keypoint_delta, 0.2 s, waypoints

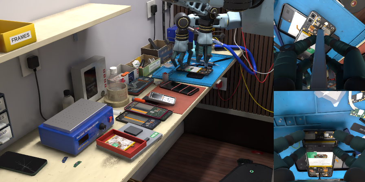R 185 620 1607, 0 100 0, 53 0 85, 44, tips 19 -30 114, 19 30 114, -19 33 116, -19 -33 116. L 269 568 1542, -8 100 3, 5 3 -100, 7, tips 19 13 131, 19 -10 131, -19 -5 130, -19 5 130. Base. Camera 645, -2 42 91, 100 5 0

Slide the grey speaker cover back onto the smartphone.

R496498503498500496502500504t500500500i500501500m500487488r500514487 L500505500498501505499501492t499485494i501525487m500520488r500480488 B500500500
